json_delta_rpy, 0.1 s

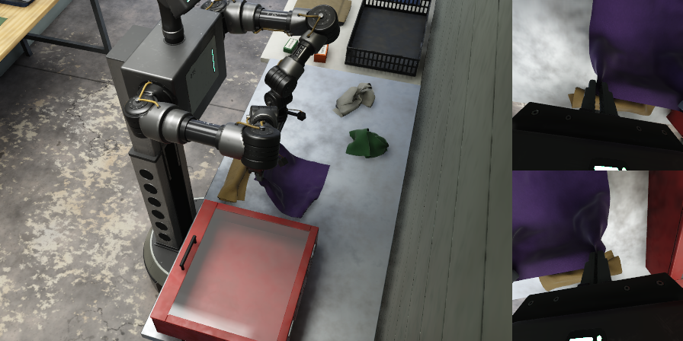R 361 -100 122, -3 0 -100, 4 -100 0, 3. L 354 81 121, -3 0 -100, 3 -100 0, 9. Base. Camera 798 -1168 1545, -25 59 -77, 93 36 -3

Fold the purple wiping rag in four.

{"right": {"position": {"x": -2.7, "y": 0.1, "z": -1.3}, "rotation": {"roll": 0.0, "pitch": 0.3, "yaw": 0.0}, "grip": 0.01}, "left": {"position": {"x": -2.9, "y": 0.3, "z": -1.2}, "rotation": {"roll": -0.2, "pitch": 0.3, "yaw": 0.0}, "grip": 0.07}}
